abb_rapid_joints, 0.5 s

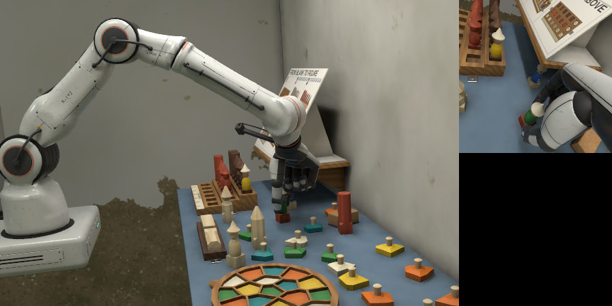R joints 10 38 85 27 68 -107, 683 48 54, -16 11 -98, 56 83 0, 24, tips 21 35 176, 21 99 178, 9 61 105, -14 57 94, -30 55 84. Torso joints 461. Base. Camera 398 -1310 433, 11 98 -17, 99 -12 -8
MoveAbsJ [9.6,38.5,85.5,27.5,68.2,-107.0], vmax, fine, tool0;
g_MoveTo 24.2;
Set_thumb [21.4,34.7,176.4];
Set_index [21.3,99.0,178.1];
Set_middle [9.0,61.4,105.3];
Set_ring [-13.6,56.8,93.9];
Set_little [-30.1,55.2,84.5];
Set_torso [460.9];
Set_base [0.0,0.0,0.0];

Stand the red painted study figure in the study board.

MoveAbsJ [9.6,38.4,85.6,27.6,68.0,-107.1], vmax, fine, tool0;
g_MoveTo 7.2;
Set_thumb [21.4,47.0,176.4];
Set_index [22.4,85.6,178.2];
Set_middle [8.9,61.2,104.8];
Set_ring [-13.7,56.9,94.1];
Set_little [-30.5,56.0,83.8];
Set_base [0.1,-0.2,0.0];
